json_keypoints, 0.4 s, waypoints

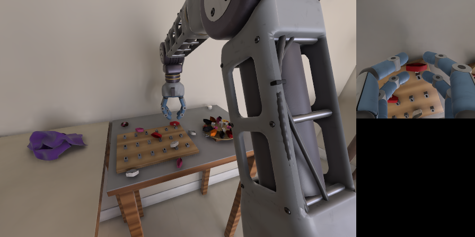R 880 -12 57, 0 -2 -100, -30 -95 2, 23, tips 18 -19 146, 18 20 147, -18 19 146, -18 -19 146. Base. Head -19 28. Camera 327 160 344, 83 -29 -47, -33 -94 0
{"arm": {"points": [879.6, -9.8, 177.1, 886.2, 7.9, 56.7, 873.3, -32.8, 57.6], "thumb": [18.2, -19.0, 146.4], "index": [18.4, 19.7, 146.6], "middle": [-18.4, 18.7, 146.5], "ring": [-18.4, -19.0, 146.3]}, "base": [0.0, 0.0, 0.000], "head": [-0.334, 0.489]}

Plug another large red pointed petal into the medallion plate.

{"arm": {"points": [879.3, -10.5, 173.4, 888.8, 15.9, 52.8, 870.2, -42.0, 54.0], "thumb": [18.1, -30.2, 146.4], "index": [18.4, 29.8, 146.7], "middle": [-18.4, 29.8, 146.5], "ring": [-18.4, -30.1, 146.3]}}
